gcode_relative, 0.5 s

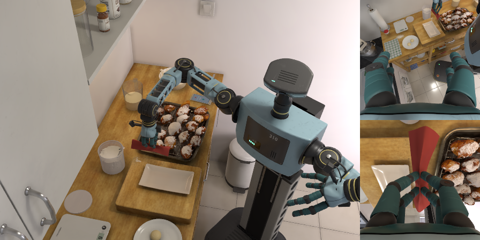R 360 -427 1071, 0 -1 -100, -83 -56 1, 0, tips 19 -8 132, 19 8 133, -19 8 132, -19 -7 133. L 346 263 1383, 24 -73 -64, -97 -22 -11, 112, tips 19 66 131, 19 -66 131, -19 -66 131, -19 66 131. Base. Camera 1018 428 2219, -52 -52 -68, -72 69 1

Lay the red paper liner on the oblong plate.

T1 G91 G1 X31.6 Y85.9 Z0.5 A0.0 B0.2 C-0.4 S0.0
T2 G91 G1 X0.3 Y0.4 Z0.0
